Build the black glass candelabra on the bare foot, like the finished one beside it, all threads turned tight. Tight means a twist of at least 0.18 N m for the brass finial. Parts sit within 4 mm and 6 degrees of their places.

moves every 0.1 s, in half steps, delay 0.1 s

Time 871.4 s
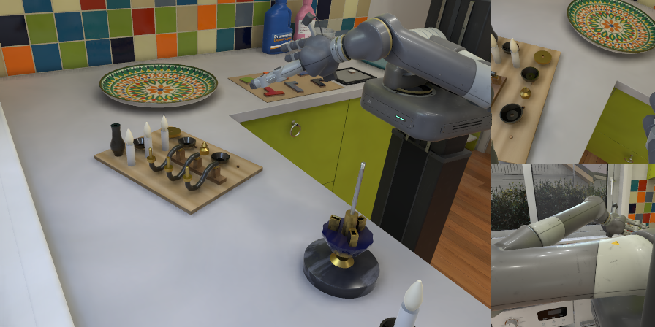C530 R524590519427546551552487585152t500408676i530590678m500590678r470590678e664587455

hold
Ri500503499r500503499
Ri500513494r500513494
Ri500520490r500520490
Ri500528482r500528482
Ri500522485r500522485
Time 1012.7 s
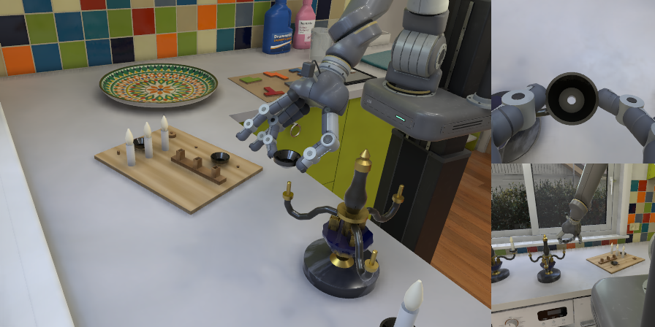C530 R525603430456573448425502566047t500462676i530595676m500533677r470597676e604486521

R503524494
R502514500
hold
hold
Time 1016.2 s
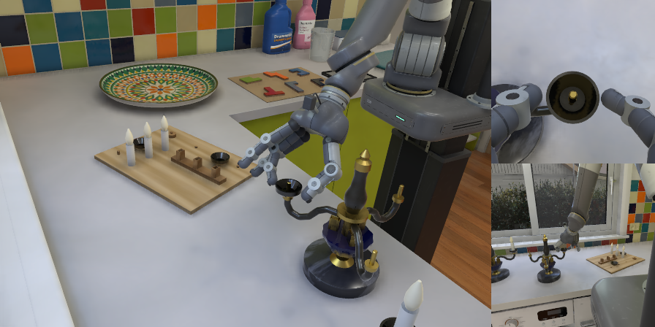C530 R527616427457573447424502564062t500456676i530602673m500540678r470604672e605491507

R517472521i500514490r500510492
R514476514i500510493r500508493
R511484510500500498500r500508493
Ri500502498r500508493
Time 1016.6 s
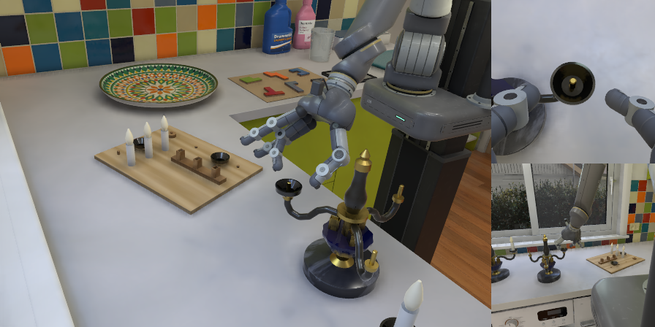C530 R531611431457573447424502564066t500454676i530623659m500543678r470617664e608487515

Rr500509492
Ri500502498r500505496
Ri500503497r500504497
R500498502t500504500i500503497m500496500r500501499
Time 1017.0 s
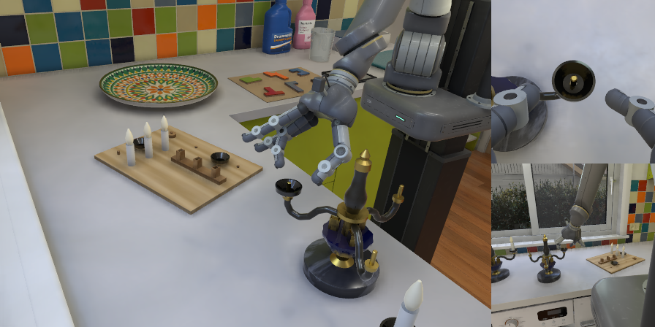C530 R531610432458574447424502564066t500454676i530622660m500543678r470624658e608487517

R497486504t500512500m500488500
R495476509500502500500
R487480520500504500500t500512500i500503497m500489500
R479492533500506502500t500503500m500496500r500501499
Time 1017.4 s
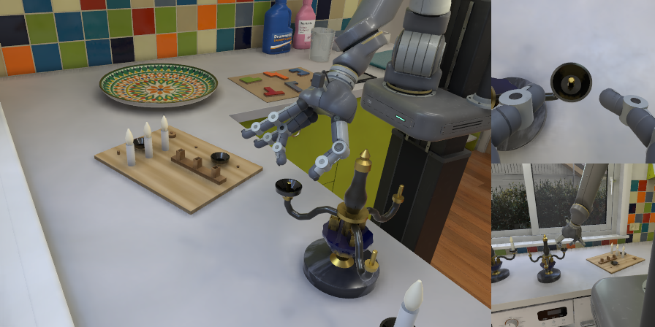C530 R531607433457574448424502565050t500462676i530621660m500535678r470623658e608486520

R464506551498510502500t500502500r500502498
R456514566498514502500t500502500m500497500
R446518579498516502500t500507499i500501499m500491498r500499500
R445518581499516504500t500502500i500504496m500498500r500502498
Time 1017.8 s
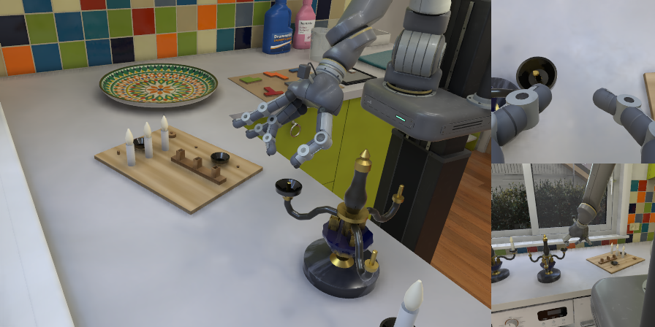C530 R523608443453573450429502570040t500467676i530621661m500530678r470622659e608485522

R443518582499516504500t500506499i500502498m500493499r500501499
R445520581499514504500t500499500i500505496m500503501
R443520582497516504500i500503497m500503501r500505496
R443518580498516502500i500505496
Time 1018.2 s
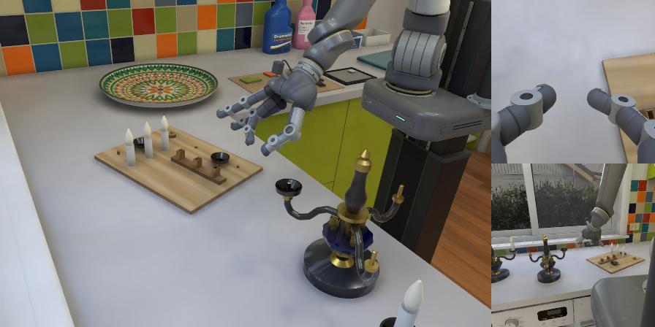C530 R511612462446571455437501578030t500471675i530620662m500524677r470620661e604486522

R445518581500516502500i500505496e474510486
R445518581499516504500
R446520579499516504500i500503497
R443518582499518504500
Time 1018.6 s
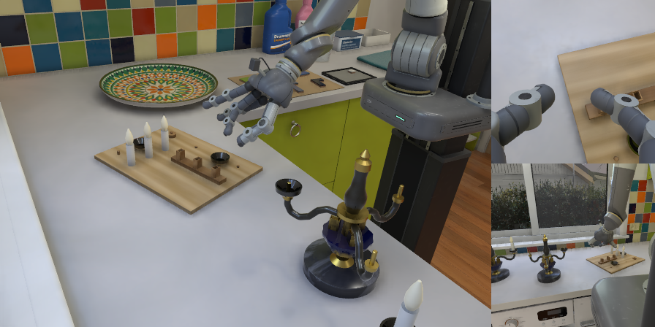C530 R499616479439569461447501585035t500469675i530624658m500528678r470624657e597488520

R443518580499516504500
R445518581499516504500
R445520581499516504500e455522487
R443520580499516504500e453524487
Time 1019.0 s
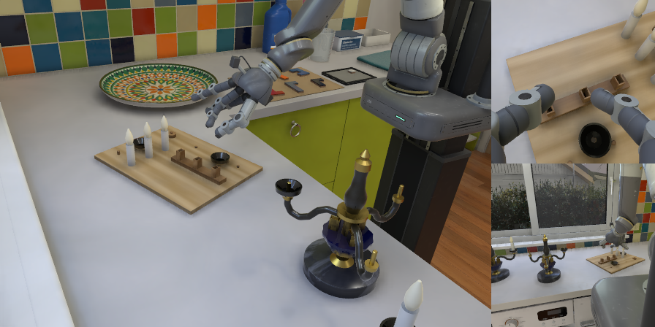C530 R486620498433567468458501591036t500469675i530624657m500528678r470625657e588492519

R444518578499516504500e451524493
R446518579499516504500e452524497
R450516573501516504500e456524499
R456514562502514502500e460524500
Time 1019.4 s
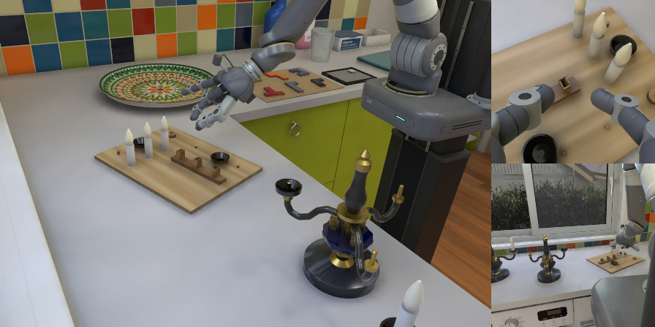C530 R474625515429566476469501595036t500469675i530624657m500528678r470625657e576497517

R461518545500510502500e462524496
R465520529500506502500e465528493
R472518512e473522492
R482514501
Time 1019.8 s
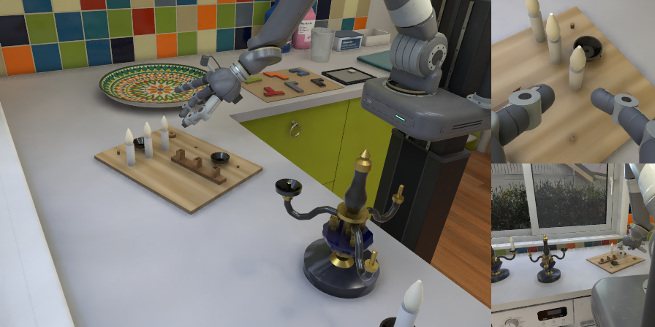C530 R464629526426565481476500597036t500469675i530624657m500528678r470625657e568503517

R490506499
R498502500
hold
hold
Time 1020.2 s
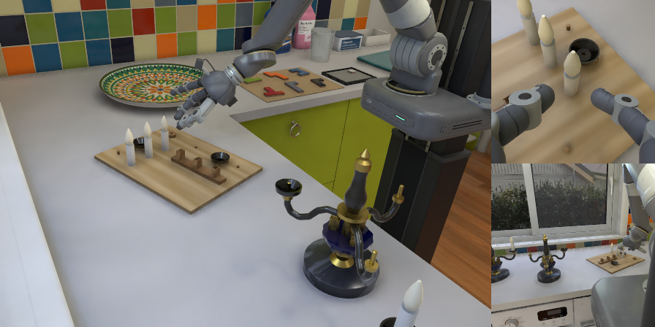C530 R462631526426564482476500597036t500469675i530624657m500528678r470625657e565505516

R490508497
R479516495
R471522494500502500500
R469524493
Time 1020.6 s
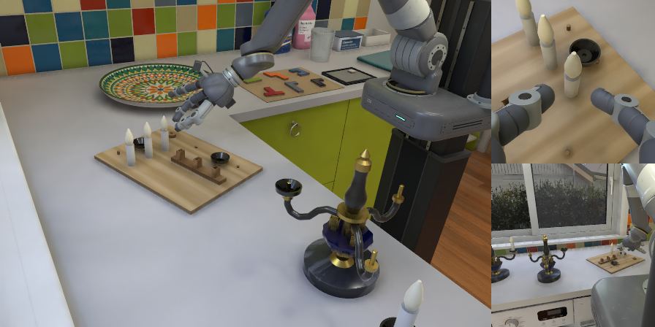C530 R460632526426564482476500597036t500469675i530624657m500528678r470625657e563507516

R471524492
R473524494
R480518497
R488510498t500503500m500496500
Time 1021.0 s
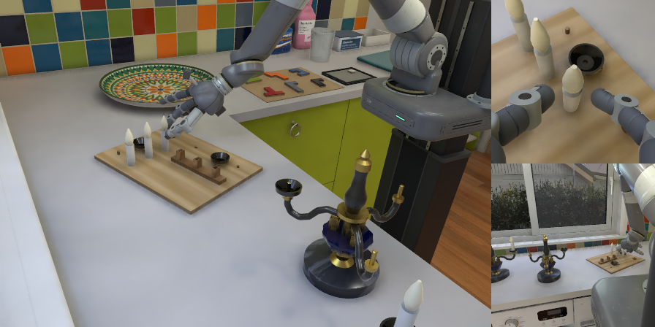C530 R453638524426565482477500597036t500469675i530624657m500528678r470625657e557513514

R494504497t500511500m500489500
hold
Rt500501500m500497499
R500500500t500505499i500496504m500491497r500497502
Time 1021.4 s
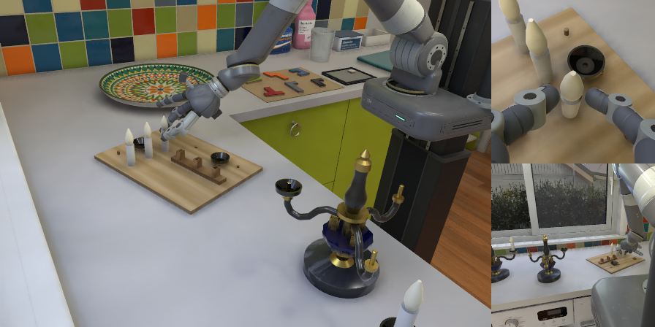C530 R451639524426564482477500597021t500476675i530624657m500520678r470625657e556514514

Rt500509497i500493506m500486494r500493506
Rt500512496i500493506m500483494r500493506
Ri500492506r500492506
Ri500492506r500492506
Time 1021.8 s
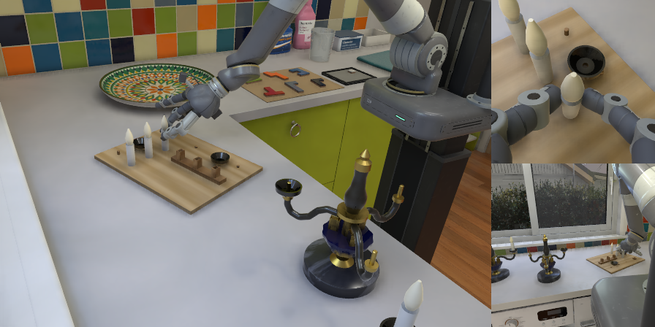C530 R451639524426564482477500597016t500478675i530619662m500517677r470619661e556515514

Ri500492506r500492506
Ri500492505r500492505
R500496500i500492505r500492505
R500484500i500492505r500492505e510492498
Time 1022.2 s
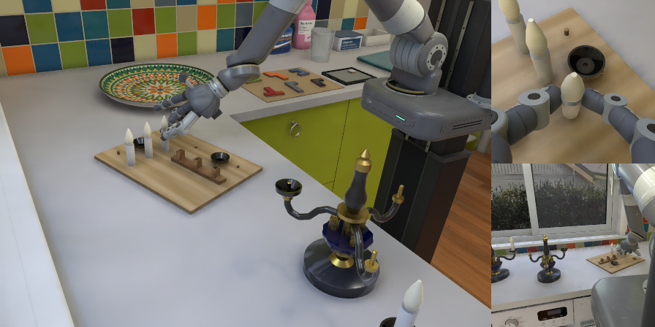C530 R451639524426564482477500597016t500478675i530610668m500517677r470610668e556515514

R500470500i500492505r500492505
R502460498
R504456499
R512464488500496500500
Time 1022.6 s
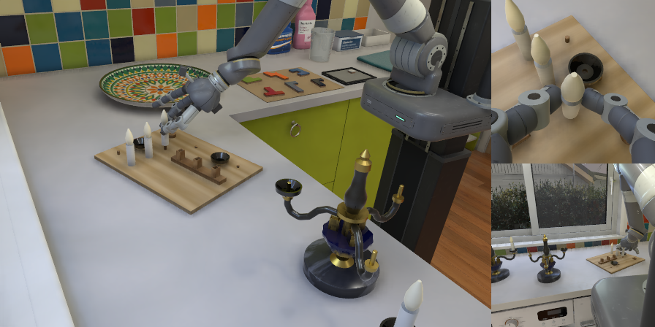C530 R451634523425564482477500597016t500478675i530601674m500517677r470601674e559511515

R523472471500494500500
R536476451500490500500e538474490
R550474435500488500500e546470487
R557472428500486500500e552466492
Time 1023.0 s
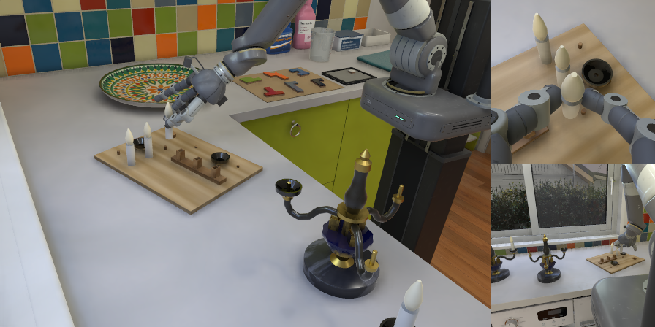C530 R456627517426564479473500596016t500478675i530600675m500517677r470599675e566505515

R560470424500486500500e553466498
R560470424498486498500e554468502
R560470422498484498500
R560470422500484500500
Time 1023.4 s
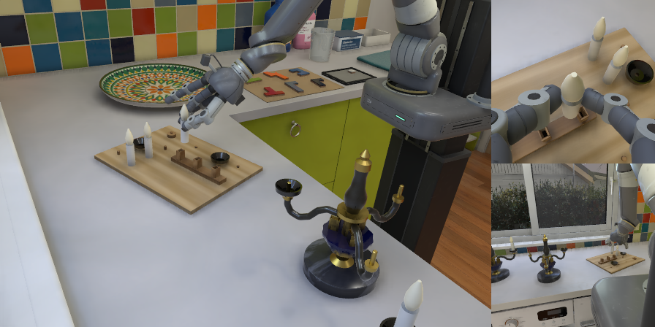C530 R469620501429564471463500593016t500478675i530600675m500517677r470599675e578497514

R558472424500486500500
R558472424498484498500
R560470424498484498500
R560470424500486500500e549482511
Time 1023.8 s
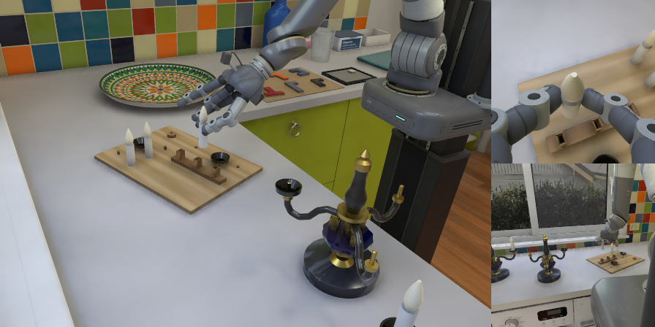C530 R483614483433565463452501588016t500478675i530600675m500517677r470599675e590491516

R560470422500486500500e545484509
R560472422498484498500e540486514
R558470424498484498500
R558470424500484500500
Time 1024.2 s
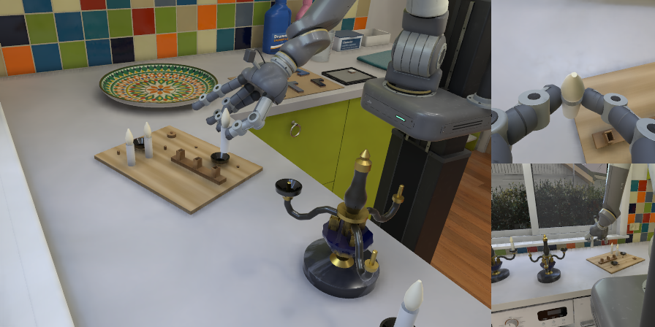C530 R496607466438565456443501582016t500478675i530600675m500517677r470599675e600488519

R560470422500484500500
R560470422498484498500
R558470426498486498500
R558472426500486500500
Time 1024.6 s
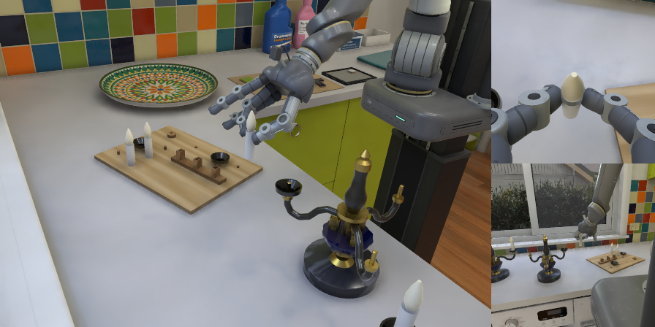C530 R510601449444565449434502575016t500478675i530600675m500517677r470599675e607486523

R557474428500486500500
R550476439498488498500
R540482449498490498500
R530498464500492500500
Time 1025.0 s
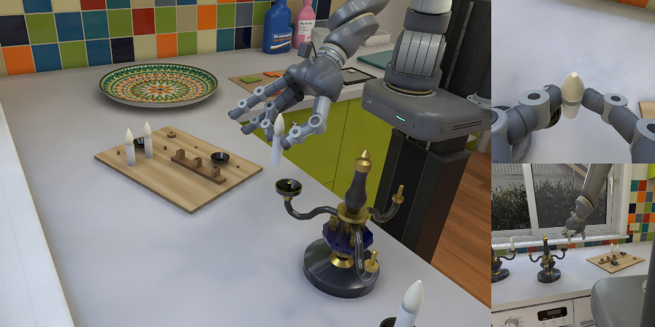C530 R522595434449565443427503568016t500478675i530600675m500517677r470599675e610485525

R522514473500494500500
R510522485498496500500
R503522496
R500514500
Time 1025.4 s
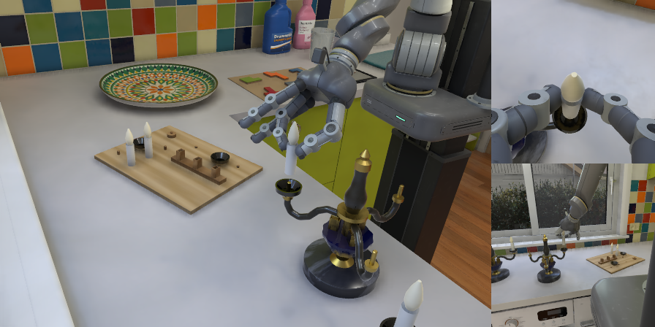C530 R526596427452565441424503565016t500478675i530600675m500517677r470599675e610485521

hold
hold
hold
R500500502
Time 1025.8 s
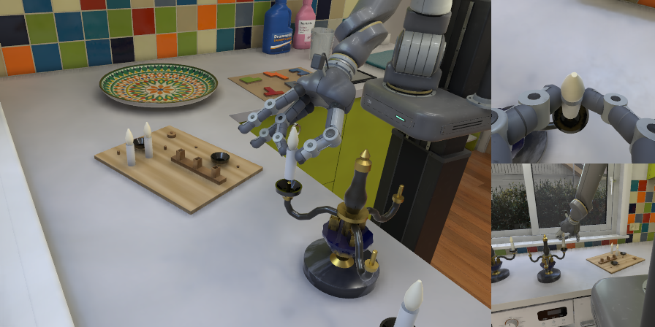C530 R527598427452565441424503565016t500478675i530600675m500517677r470599675e610486520

R502504502502500500500
R502508500
R500512500
R500512500
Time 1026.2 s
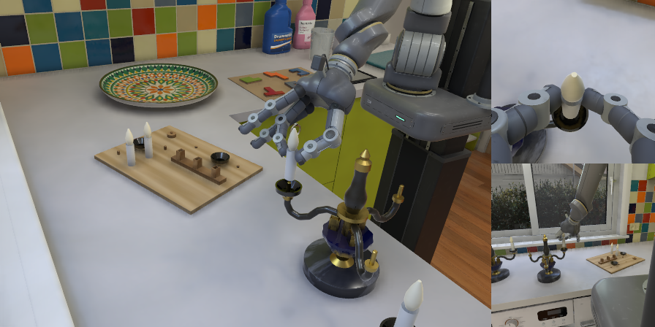C530 R527599427452565441424503565016t500478675i530600675m500517677r470599675e610486519

R500510500
R500508500
R500510500e502502486
R500510500500500498500
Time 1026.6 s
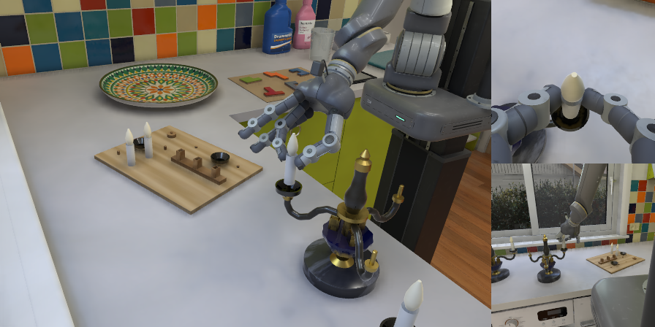C530 R527601427452565441424503565016t500478675i530600675m500517677r470599675e609486517

R502510500
R500510502
R500510500498500500500
R500510498
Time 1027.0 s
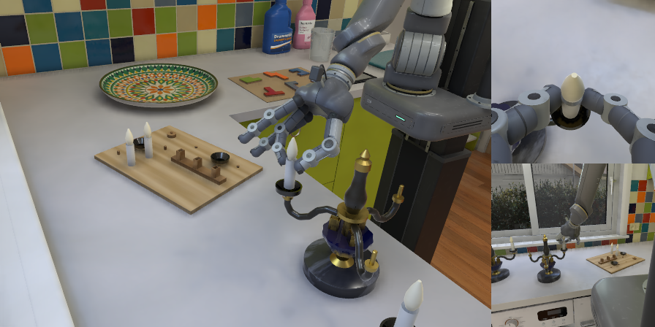C530 R527604427453566441424503565016t500478675i530600675m500517677r470599675e609487515

R500510500500500498500
R500508500
R500504500
hold
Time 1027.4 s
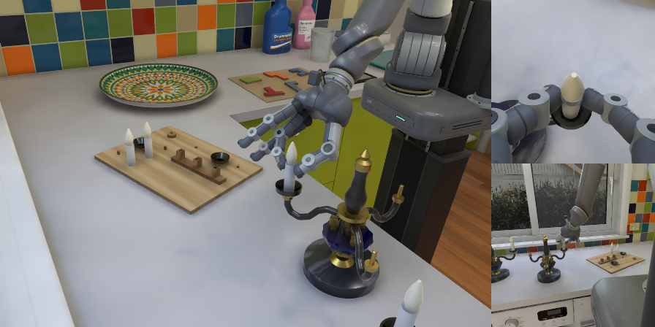C530 R527606427453566441424504565016t500478675i530600675m500517677r470599675e608488514

hold
R500500502498500500500t500505499m500493498
Rt500501500m500499500
R500500500t500498500m500501500
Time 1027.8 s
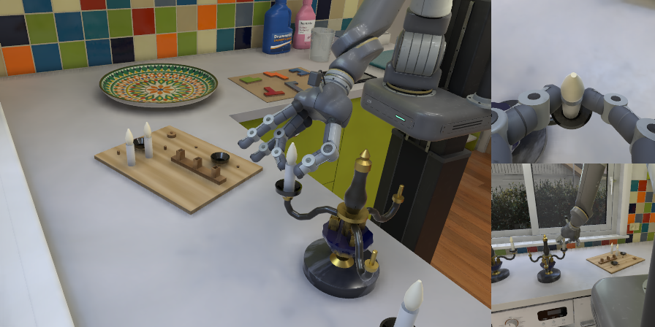C530 R527606427453566440424505565016t500478675i530600675m500517677r470599675e608488514

Rt500497500m500503500
Rt500496500m500503500
R502498502t500493500i500507496m500508500r500507496
R507492509t500495500i500514491m500508500r500514491
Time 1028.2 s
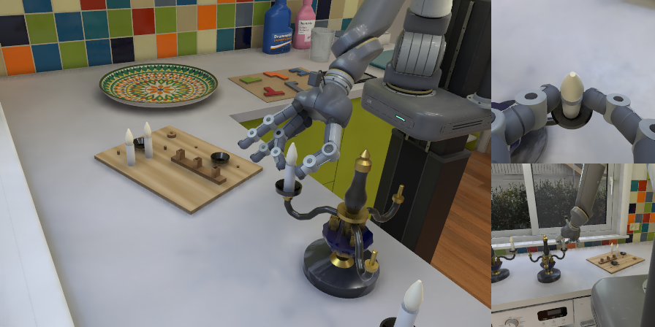C530 R527606427453566440424505565023t500474676i530600675m500520677r470599675e608488514

R514484516t500496500i500514491m500506501r500515491
R517476521i500513491m500504501r500514490
R519474521i500513490r500513490
R516480517i500510491r500510492
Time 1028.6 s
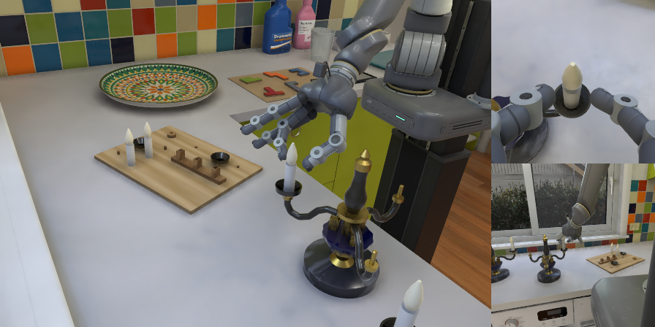C530 R530602431453565440424505565035t500470676i530615665m500528678r470616665e610486519

R510488512i500507494r500507494
R505494507
R502498502i500502498
Rr500502498
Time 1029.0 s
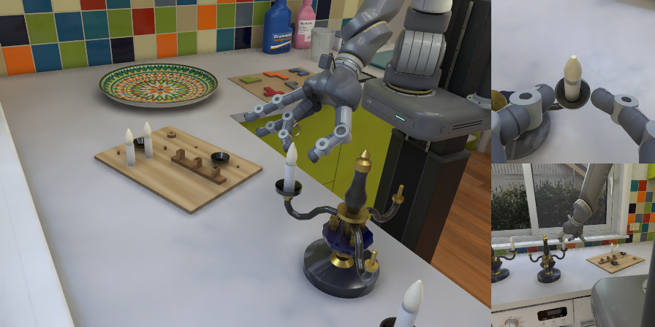C530 R532600433453565440424505565035t500470676i530624657m500528678r470623659e612484524

hold
R500500502502502500500t500496500m500504500
R496502516502506498500t500487500m500513500r500503497
R489506533505510497500t500485500m500515500
R482510554507516495500
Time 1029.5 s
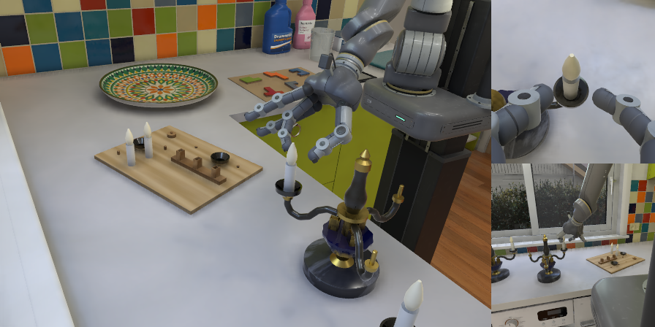C530 R532600434453566442425504566043t500466676i530624657m500532678r470623659e613484525

R478514567509522493500
R478514563507522493500m500502500
R482512554507518493500
R480512552507516493500
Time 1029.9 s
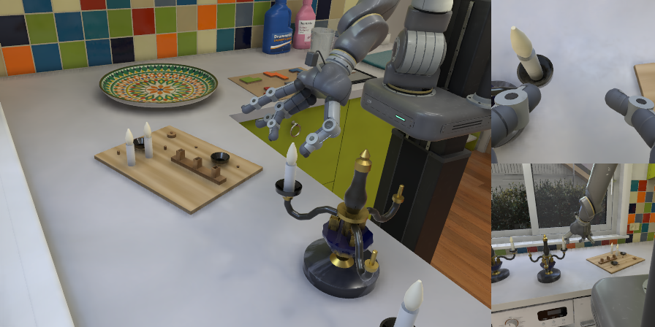C530 R527603448448571453435504576065t500455676i530624657m500543678r470622659e615484528

R480510552507518493500
R476514563507522493500
R472518577509526491500
R467518586510528489500
